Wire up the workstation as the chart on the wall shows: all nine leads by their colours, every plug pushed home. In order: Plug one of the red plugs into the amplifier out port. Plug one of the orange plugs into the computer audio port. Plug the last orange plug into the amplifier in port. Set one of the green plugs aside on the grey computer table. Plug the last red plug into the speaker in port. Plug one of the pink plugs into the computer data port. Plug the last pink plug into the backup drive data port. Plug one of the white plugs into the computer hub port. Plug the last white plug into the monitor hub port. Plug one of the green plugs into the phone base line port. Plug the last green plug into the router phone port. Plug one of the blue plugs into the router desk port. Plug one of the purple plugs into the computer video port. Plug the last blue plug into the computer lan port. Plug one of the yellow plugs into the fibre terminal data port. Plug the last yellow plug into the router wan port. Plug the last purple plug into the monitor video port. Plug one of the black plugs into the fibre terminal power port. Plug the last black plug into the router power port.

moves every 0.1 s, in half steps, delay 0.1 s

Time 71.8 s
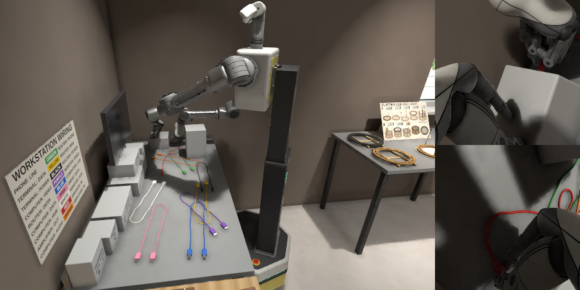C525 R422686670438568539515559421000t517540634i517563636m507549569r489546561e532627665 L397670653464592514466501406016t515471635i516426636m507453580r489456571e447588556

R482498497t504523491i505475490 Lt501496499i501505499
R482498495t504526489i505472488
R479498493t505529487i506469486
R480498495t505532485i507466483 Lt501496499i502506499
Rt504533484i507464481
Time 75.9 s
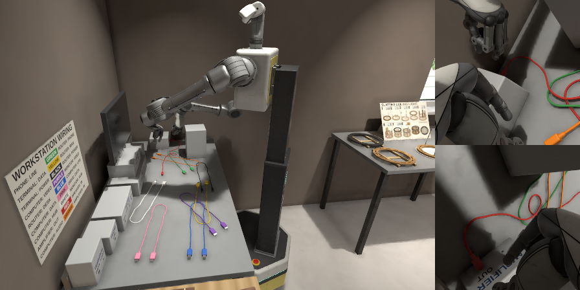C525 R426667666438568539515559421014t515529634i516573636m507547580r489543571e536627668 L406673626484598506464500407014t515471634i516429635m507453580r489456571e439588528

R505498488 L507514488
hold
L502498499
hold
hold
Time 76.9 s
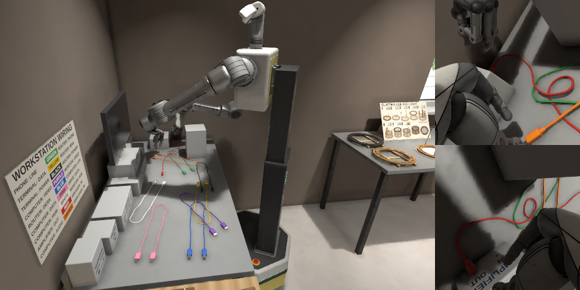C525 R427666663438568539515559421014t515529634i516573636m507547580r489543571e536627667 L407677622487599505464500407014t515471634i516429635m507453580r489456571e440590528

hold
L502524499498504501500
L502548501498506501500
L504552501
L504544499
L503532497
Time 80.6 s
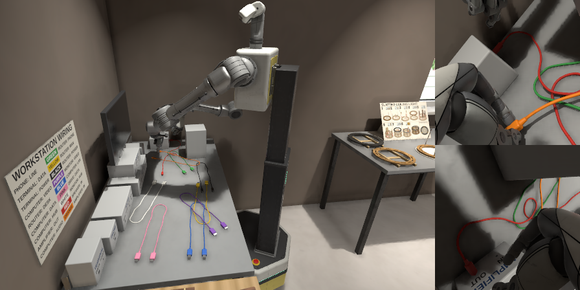C525 R427666663438568539515559421014t515529634i516573636m507547580r489543571e536627666 L407686624487599499498498400000t517461634i517438635m507451568r489454560e445598527

L503500510502452501500t500486495
L502500508501460504500t500486495
L502500506501476504500t500486495
Lt500486495
Lt500486495
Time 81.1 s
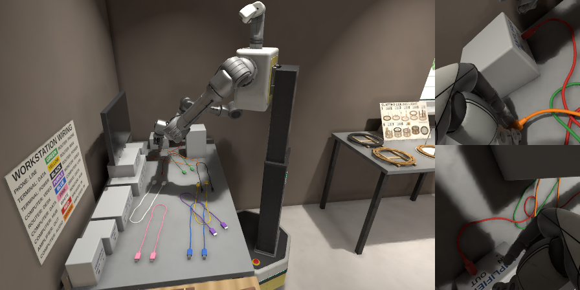C525 R427666663438568539515559421014t515529634i516573636m507547580r489543571e536627667 L407685626487599495536500407000t517461634i517438635m507451568r489453560e457611528

L501498498t500486495
Lt500486495
Lt500486495
Lt500486495
Lt500486495
Lt500486495
L502502499t500486496
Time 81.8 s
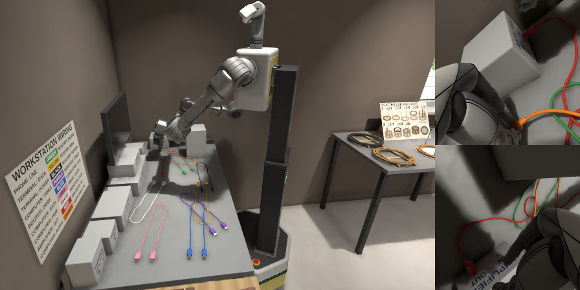C525 R427666663438568539515559421014t515529634i516573636m507547580r489543571e536627667 L407685626487599495536500407000t517461634i517438635m507451568r489453560e457611528

L502516499t500486496
L501524498t500486495
L501520498t500486495
L502512499t500486495
L502506499t500486495
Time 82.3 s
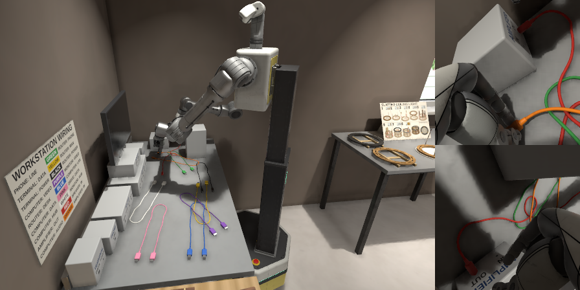C525 R427666663438568539515559421014t515529634i516573636m507547580r489543571e536627667 L407690626487599495536500407000t517461634i517438635m507451568r489453560e459612530

Lt500486495
Lt500486495
Lt500486495
Lt500486495
Lt500486495
Lt500492497i502509497
Lt500499500i500501500
Lt500501500i500499500
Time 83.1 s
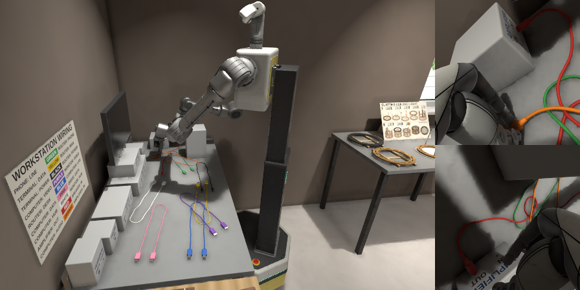C525 R427666663438568539515559421014t515529634i516573636m507547580r489543571e536627667 L407691626487599495536500407001t517461634i517438635m507451568r489453560e459613530

hold
Li500499500
Lt500501500i500499500
Lt499504500i499496500
Lt499508500i499492500m500499503r500502504
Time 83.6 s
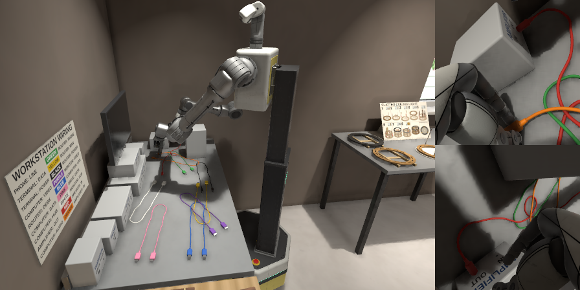C525 R427666663438568539515559421014t515529634i516573636m507547580r489543571e536627667 L407691626487599495536500407004t516463634i517436635m507451568r489453560e459613530

Lt499506500i499494500m500502507r500501505
Lm500501505r500501506
Li500499500m499501507r500501506
Lm499500506
Lr500501504
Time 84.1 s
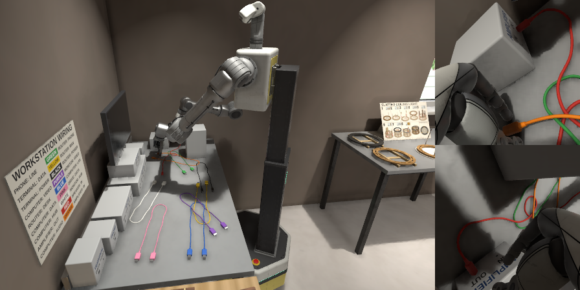C525 R427666663438568539515559421014t515529634i516573636m507547580r489543571e536627667 L407691626487599495536500407013t515470634i516428635m507453576r489455568e459613530

Lr500501502
L501492498m500500501
L501478498m500500501
L501460498498502501500
L503440495499506502500
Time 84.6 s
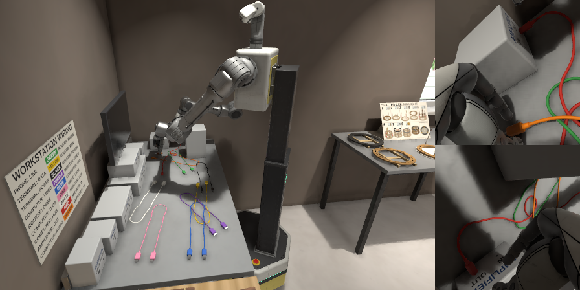C525 R427666663438568539515559421014t515529634i516573636m507547580r489543571e536627667 L407688626487599495536500407014t515470634i517428635m507453580r489457571e459612529

L501422489496516509500
L499408482494530516500
L497402476494538523500e443436447
L496406470496542524500
L495434462498544523500
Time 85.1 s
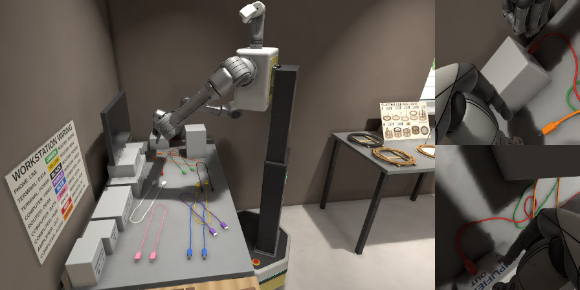C525 R427666663438568539515559421014t515529634i516573636m507547580r489543571e536627667 L406665622471596496513500401014t515470634i517428635m507453580r489457571e449603518

L492490450498544523500
L490538449501544525500
L492568457504540522500
L495574466505532517500
L495564476504524513500
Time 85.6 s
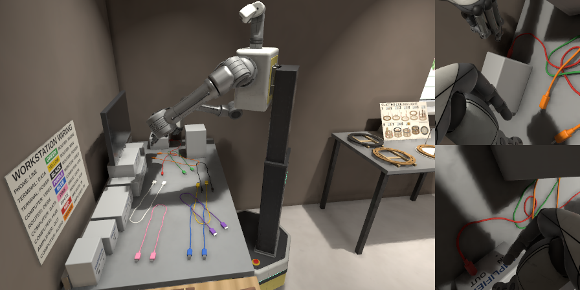C525 R427666663438568539515559421014t515529634i516573636m507547580r489543571e536627667 L403670611452587512474500403014t515470634i517428635m507453580r489457571e444595504

L498544484502516508500
L502520491501508504500
L503504497
hold
hold
hold
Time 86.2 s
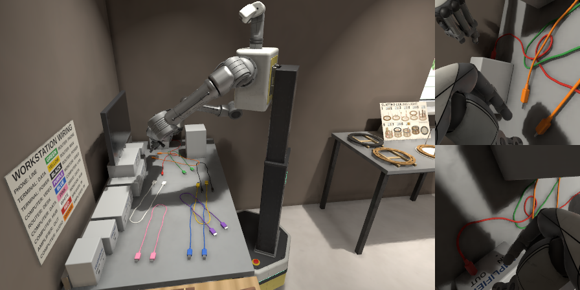C525 R427666663438568539515559421014t515529634i516573636m507547580r489543571e536627667 L402678609449584519465499406014t515470634i517428635m507453580r489457571e446596503

hold
L502498501
hold
L502498501
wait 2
L504526499500502500500
L504550501502506499500
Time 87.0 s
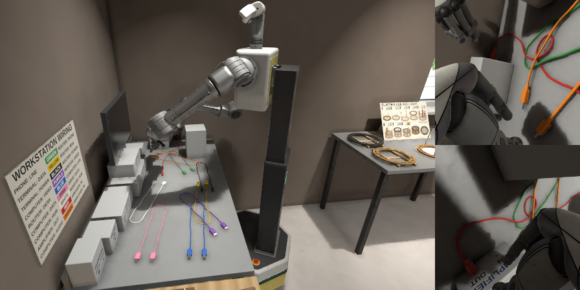C525 R427666663438568539515559421014t515529634i516573636m507547580r489543571e536627667 L402680609449584519464499407014t515470634i517428635m507453580r489457571e446597504

L504552501
L502542499500502500500
L504532499
L504520499
L504510499
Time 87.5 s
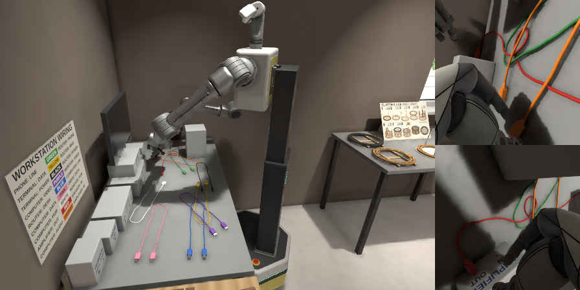C525 R427666663438568539515559421014t515529634i516573636m507547580r489543571e536627666 L402691610450584521462500408014t515470634i517428635m507453580r489457571e447600509

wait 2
Lt500498500i499501500
Lt501495500i500505500
hold
Lt501496500i501505500
Lt501496500i501505500
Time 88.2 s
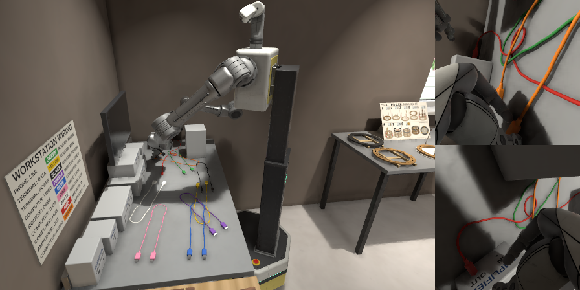C525 R427666663438568539515559421014t515529634i516573636m507547580r489543571e536627667 L402691610450584521462500408007t516466634i517432636m507453580r489457571e448601510

Li501505500
Lt500496500i500506500
Lt500496500i500506500
Lt500500499i500503499
Lt500494498i501507497m500500499r500500499
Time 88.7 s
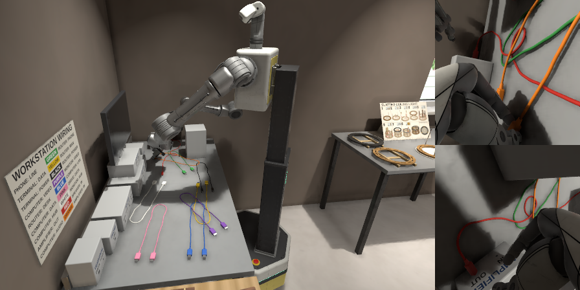C525 R427666663438568539515559421014t515529634i516573636m507547580r489543571e536627667 L402691610450584521462500408001t516462635i517437637m507453580r489457571e448601510

Lt501488496i502513495m500500496r500500497
Lt502484495i503515494
Lt501489497i502510497m500500497r500500497
Lt500494498i501506498m500500497r500500497
Lt500493498m500500497r500500497
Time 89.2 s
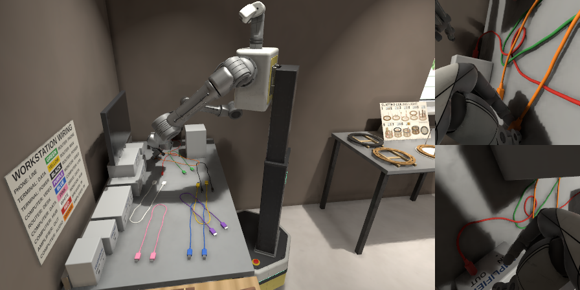C525 R427666663438568539515559421014t515529634i516573636m507547580r489543571e536627666 L402691609450584521462500408000t517462634i518438635m507453576r489456567e448601510

Lt500494498m500500497r500500497
Lt500493498m500500497r500499497
L502496499t500493498m500500497
L502486499t500493498m500500497r500499498
L504470499
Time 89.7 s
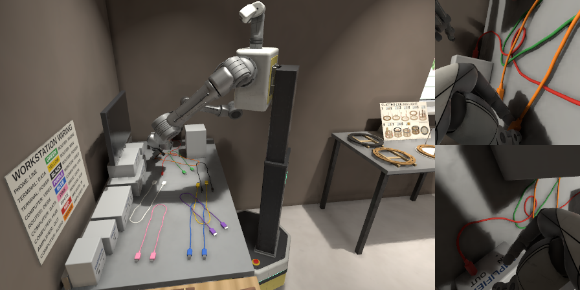C525 R427666663438568539515559421014t515529634i516573636m507547580r489543571e536627666 L402691609450584521462500408001t516462634i517438635m507452571r489456563e448601510

L506448490500494500500
L509430479500488500500
L514422463500476500500t500492498r500499500
L518422445500466500500t500490497i501508497m500499499r500499499
L519434428500460500500t501489497i502510497r500499499
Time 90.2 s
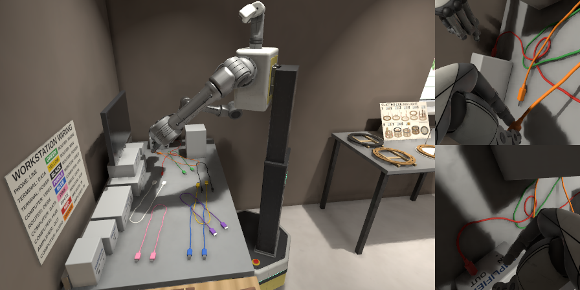C525 R427666663438568539515559421014t515529634i516573636m507547580r489543571e536627667 L405675603448584514475500403000t517462634i517438635m507452570r489455562e450601498

L522454417501456502500t501488496i502512496m500499498
L522476415501460502500t501486495i502513495r500499499
L519494420499466502500t501485495i502515495
L517510437499476502500t501485495
L514516454500484500500t501485495
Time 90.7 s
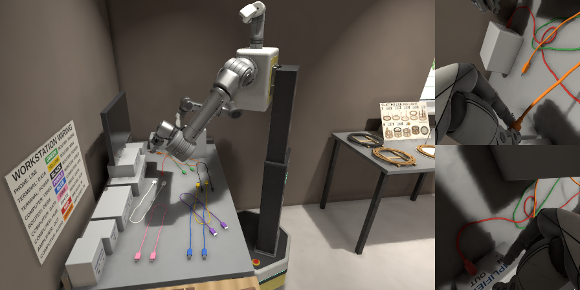C525 R427666663438568539515559421014t515529634i516573636m507547580r489543571e536627667 L410667581446584495509500400000t517461634i517438636m507451568r489453560e468610480

L508512477498492501500t501485495
Lt501488496i502512495
Lt500492498i501508497
Lt500494498i501506498
Lt500494498m500501501r500501501
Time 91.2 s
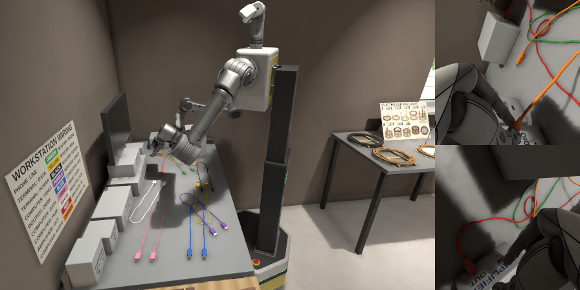C525 R427666663438568539515559421014t515529634i516573636m507547580r489543571e536627667 L411669577446584492514500401001t517462634i517438635m507451568r489453560e473612477

Lt500493498
L502498499t500493498
hold
hold
hold
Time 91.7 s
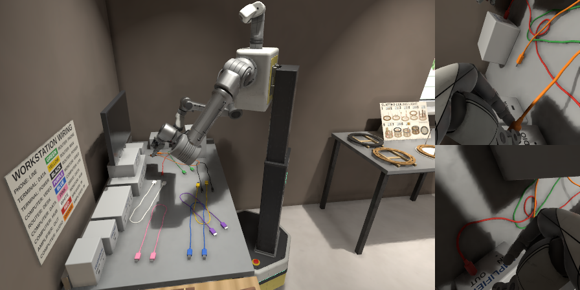C525 R427666663438568539515559421014t515529634i516573636m507547580r489543571e536627666 L411669577446584492514500401001t517462634i517438636m507452569r489454561e473612477

hold
hold
L498524501500498500500
L496548501
L494556502t500492498i501507498m500500501
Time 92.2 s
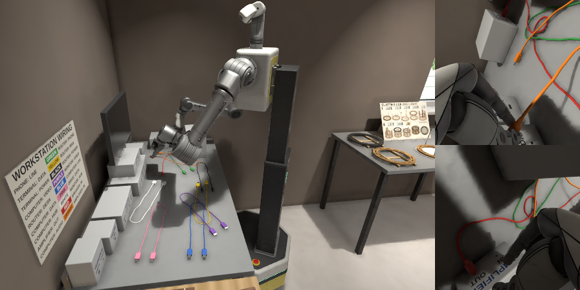C525 R427666663438568539515559421014t515529634i516573636m507547580r489543571e536627666 L410673577446584492515499401000t517462634i517438636m507452569r489454561e474613477

L494552500501500502500t500491497i501508497m500499500
L496542499t500493498i501507498
L498532499t500492497i501509497
L498520499t500493498i501507498
L498510501t500494498i501506498
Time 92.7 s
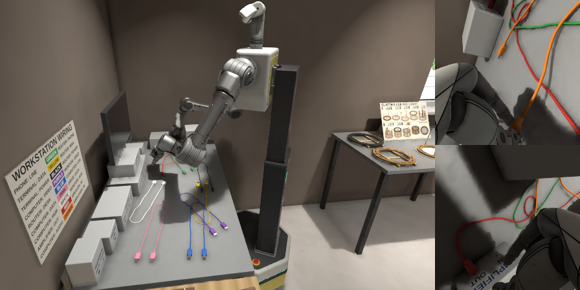C525 R427666663438568539515559421014t515529634i516573636m507547580r489543571e536627667 L408685577446584492515500401000t517461634i517438636m507451569r489454561e478619482

Lt500494498m500501501
L500498500t500494498
Lt500494498
Lt500494498
Lt500494498
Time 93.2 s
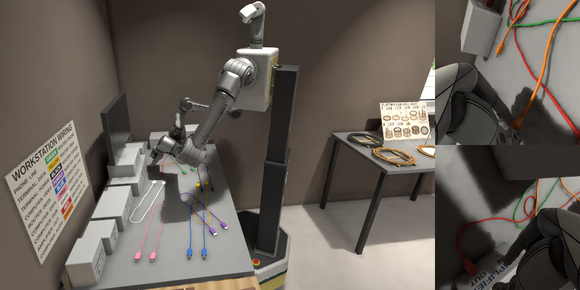C525 R427666663438568539515559421014t515529634i516573636m507547580r489543571e536627667 L408686577446584492515500401000t517461634i517438635m507452569r489454561e478619483

Lt500494498
Lt500494499
Lt500494499
Lt500494498
Lt500494498
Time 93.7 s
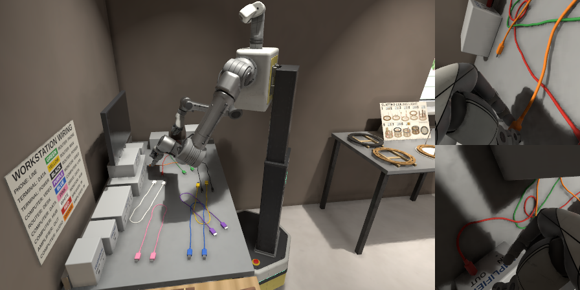C525 R427666663438568539515559421014t515529634i516573636m507547580r489543571e536627667 L408686577446584492515500401000t517461634i517438635m507452569r489454561e478619483

Lt500494498
L500496500t499494498
L496496501501500502500t499494498
L494496500t499494498
L494498500t499494498
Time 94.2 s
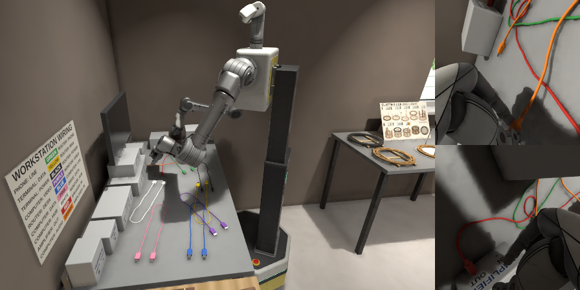C525 R427666663438568539515559421014t515529634i516573636m507547580r489543571e536627667 L407686577445583492515500401000t517461634i517438635m507452569r489454561e478619483

L493498498t499494498
L496498499t499494498
L496498499t499493498i501507498
Lt500491498i502509497m500500499
Lt500490497i502511496m500499499
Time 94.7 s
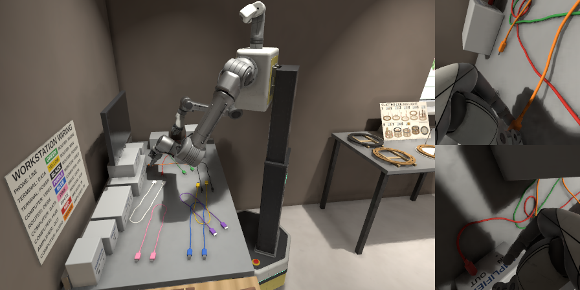C525 R427666663438568539515559421014t515529634i516573636m507547580r489543571e536627667 L405685577445583492515500401000t517461634i517438636m507452569r489454561e477619484

Lt500488497i502512496r500499499
Lt500486496i502514495
L495498497t500485495i502515494m500500499
L493498498t500486495
Lt500486495
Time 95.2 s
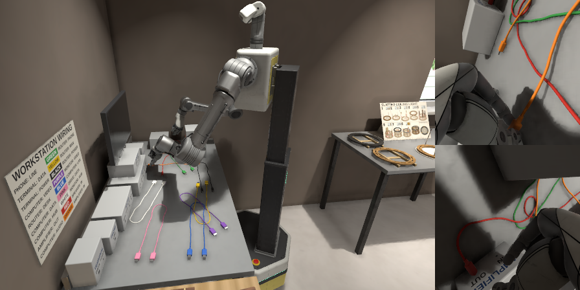C525 R427666663438568539515559421014t515529634i516573636m507547580r489543571e536627667 L405685577445583492515500401000t517461634i518438635m507451568r489453560e477619484

Lt500486495
Lt500486495
Lt500487495
Lt500487495
L501498498t500487495
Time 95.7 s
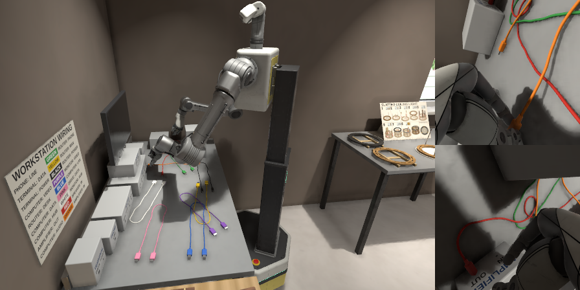C525 R427666663438568539515559421014t515529634i516573636m507547580r489543571e536627666 L405685577445583492515500401000t517461633i518438635m507451568r489453560e477619484

L512498499t500486496
L515500500t500486496
L515500502t500490497i502511497
Lt500494498i501506498
Lt500494498m500500501
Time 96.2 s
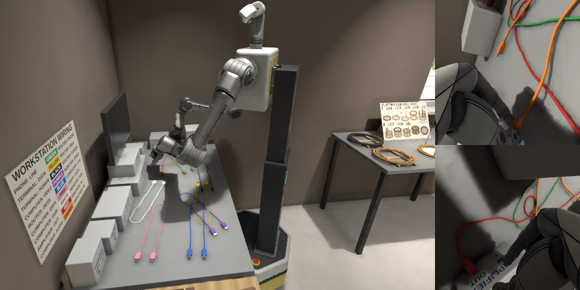C525 R426666663438568539515559421014t515529634i516573636m507547580r489543571e536627666 L408686577445583492515500401001t517461634i518438635m507451568r489453560e478620483

Lt499493498r500501501
Lt500493498
Lt500493498
Lt500493498m500500501
L500498500t500493498
L496498499500498500500t500493498
L491498498t500493498
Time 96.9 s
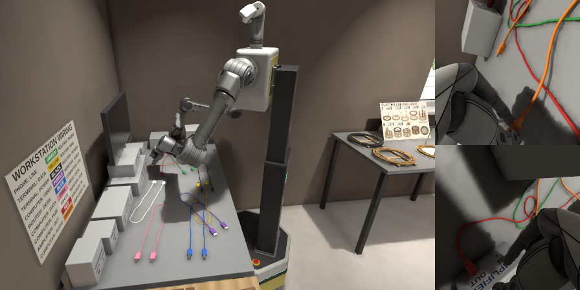C525 R427666663438568539515559421014t515529634i516573636m507547580r489543571e536627667 L407686577445583492515500401001t517462634i518438635m507451569r489454561e479620483

L491498498t500493498
L493498498t500493498
L495498497t500493498
Lt500492498
L498498499500500500500t500491497i501508497
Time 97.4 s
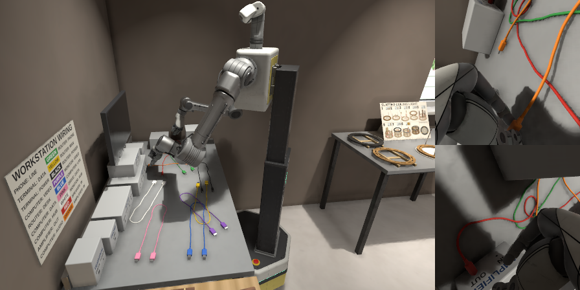C525 R427666663438568539515559421014t515529634i516573636m507547580r489543571e536627667 L405686577445583492515500401001t517462634i518438635m507451569r489454561e477619484

Lt500493498i501507498m500500499
Lt500491498i501509498
Lt500490497i501511497r500499499
Lt500489496i501512496m500500499
Lt500486495i502515494
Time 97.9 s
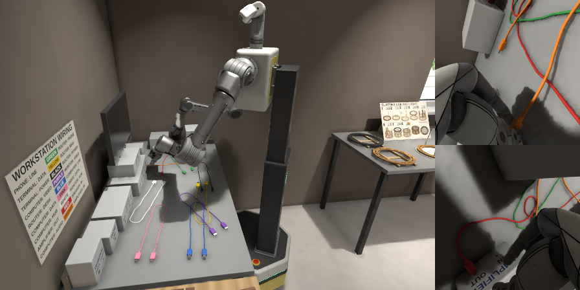C525 R427666663438568539515559421014t515529634i516573636m507547580r489543571e536627667 L405686577446583492515500401000t517461634i517438636m507451568r489454561e477619484

L498498499t501486495
L495498497t501486495
L493498498t501486495
L495498497500500500500t500486495
Lt500486496
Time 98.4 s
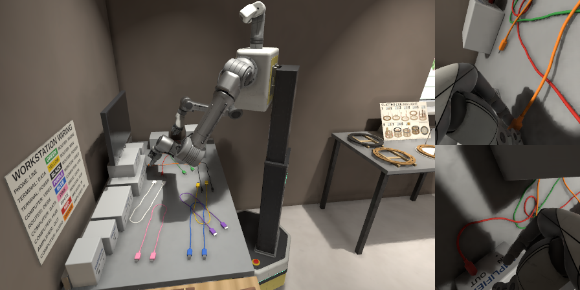C525 R427666663438568539515559421014t515529634i516573636m507547580r489543571e536627667 L405685577446584492515500401000t517461633i517438635m507451568r489453560e477619484

Lt500486496
Lt500486495
L504498499t500486495
L513498501t500486495
L517500501t500487496i502513496
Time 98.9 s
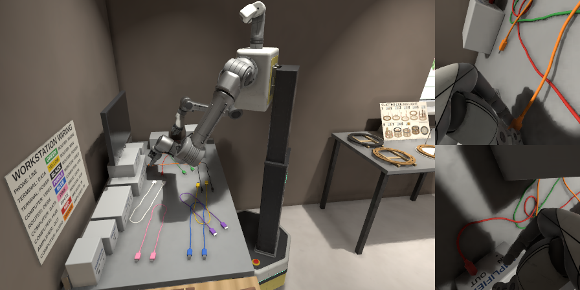C525 R427666663438568539515559421014t515529634i516573636m507547580r489543571e536627666 L405685576446584492515500401000t517461634i517438635m507451568r489453560e477619483

L515498502t499492498i501508498
L509498502t499494498i501506498
Lt499494498m500500501r500501501
Lt499494498
Lt499493498
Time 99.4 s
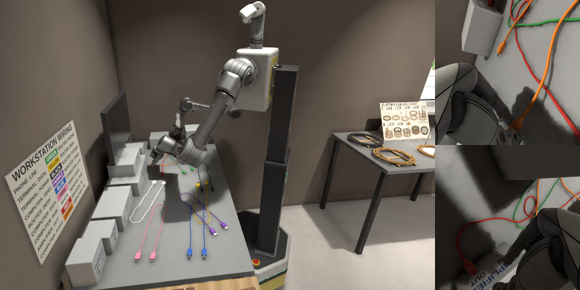C525 R427666663438568539515559421014t515529634i516573636m507547580r489543571e536627666 L408686577446584492515500401001t517462634i517438635m507451568r489454561e479620483

Lt499493498
L502496499t499493498m500500501
L498494499t499493498
L496494499t499493498
L496498499t499493498
L496498499t499494498
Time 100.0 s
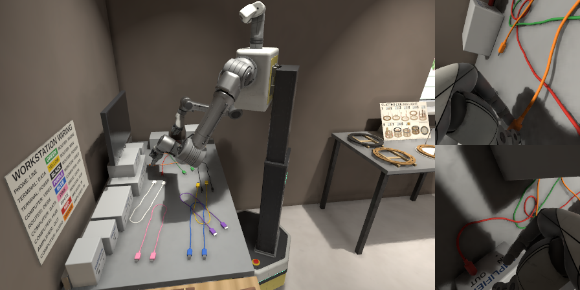C525 R427666663438568539515559421014t515529634i516573636m507547580r489543571e536627667 L407685577446584492515500401001t517462634i517437635m507451569r489454561e478619483

L494498500t499494498
L493498498t499493498
L496498499t499493498
L498498499t499493498i501507498
L498498499t499491497i501509497m500500499
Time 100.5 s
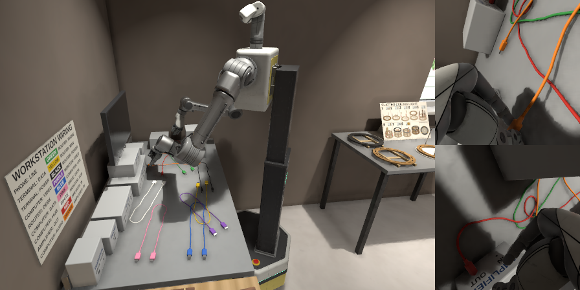C525 R427666663438568539515559421014t515529634i516573636m507547580r489543571e536627667 L405685577446584492515500401001t517461634i517438635m507451569r489454561e477619483

Lt500490497i502511497
Lt500488496i502512496r500499499
Lt500486495i503514495
L495498497t500485495i502515494m500500499
L493498498t500486495
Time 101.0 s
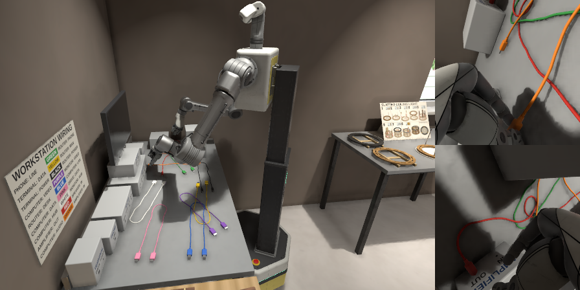C525 R427666663438568539515559421014t515529634i516573636m507547580r489543571e536627667 L405685577446584492515500401000t517461634i518438635m507451569r489453560e477619483

Lt500486495
Lt500486495
Lt500486495
Lt500486495
Lt500486495
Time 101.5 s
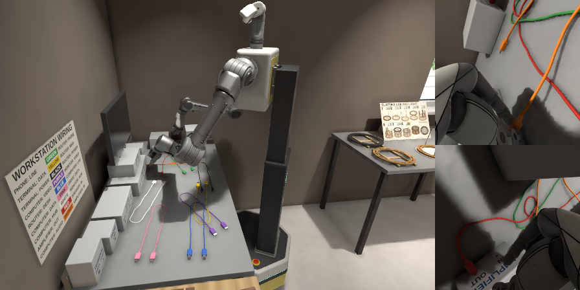C525 R427666663438568539515559421014t515529634i516573636m507547580r489543571e536627666 L405685577446584492515500401000t517461633i517438635m507451568r489453560e476618484

L503500497t500486495
L512500499t500486495
L515498502t499487496i502513496
L515498502t499492498i502508498
L511498501t499494498i501506498
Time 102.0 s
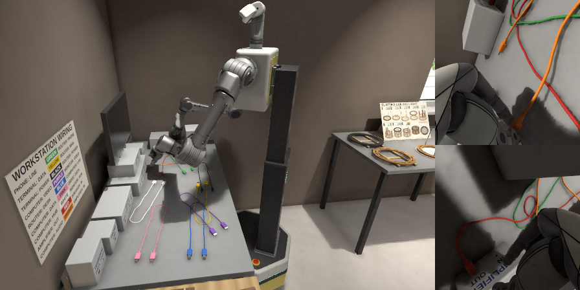C525 R426666663438568539515559421014t515529634i516573636m507547580r489543571e536627666 L407685577446584492515500401000t517461634i517438635m507451568r489453560e478619483

Lt499494498m500500501r500501501
Lt499494498
Lt499493498
R502498499 Lt499493498m500500501
L500498500t499493498
L498500501t499493498
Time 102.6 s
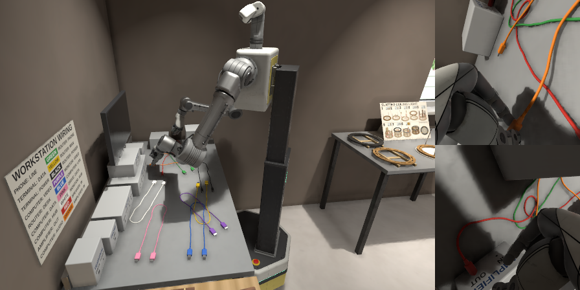C525 R427666663438568539515559421014t515529634i516573636m507547580r489543571e536627667 L407685577446584492515500401001t517462634i517438635m507451569r489454561e478619483

L496500501t499493498
L496498501t499493498
L494498500t499493498
L493498498t499493498
L493498498t499493498
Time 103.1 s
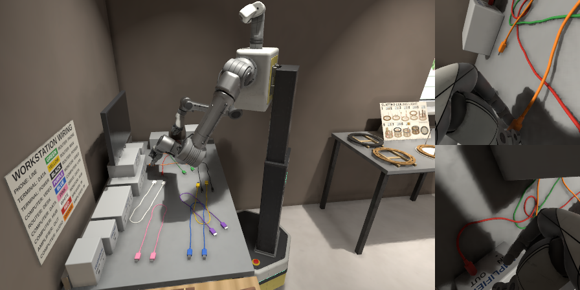C525 R427666663438568539515559421014t515529634i516573636m507547580r489543571e536627666 L406685577446584492515500401001t517462634i517438635m507451569r489454561e478619484

L496498499t499493498
L498498499t499493498i501507498
L498498499t499491497i502509497
Lt499490497i502511497m499500499
Lt499488496i502512496r500499499
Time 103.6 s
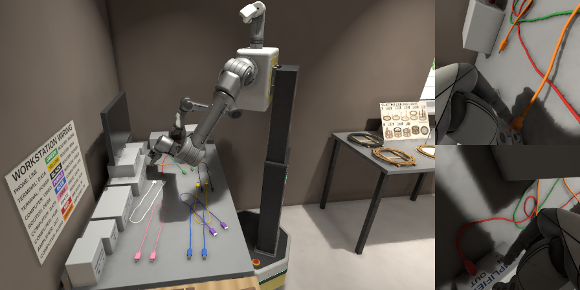C525 R427666663438568539515559421014t515529634i516573636m507547580r489543571e536627666 L405685577446584492515500401001t517461634i518438635m507451569r489454561e477619484

Lt500486496i502514495m500500499
L496498499t500485495i502515494
L493498498t500485495
Lt500486495
Lt500486495
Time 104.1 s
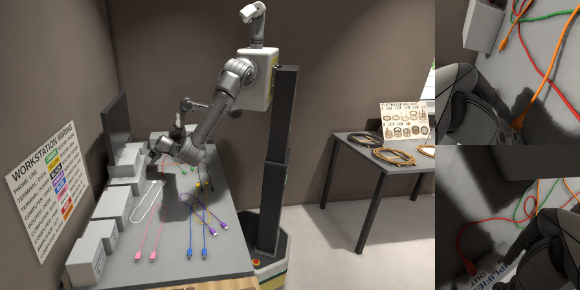C525 R427666663438568539515559421014t515529634i516573636m507547580r489543571e536627666 L405685577446584492515500401000t517461634i518438635m507451568r489453560e476619484

Lt500486495
Lt500486495
Lt500486495i502515495
L502498499t500486495
L513498501t500486495
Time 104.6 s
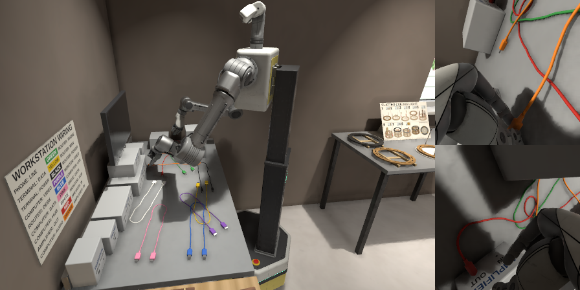C525 R427666663438568539515559421014t515529634i516573636m507547580r489543571e536627666 L405685577446584492515500401000t517460633i518438636m507451568r489453560e477619484

L515500502t500486495
L515498502t499490497i501511496m500500499
Lt499495499i501507498
Lt499495499m500500501
L502498499t499494498i501506498r500501501
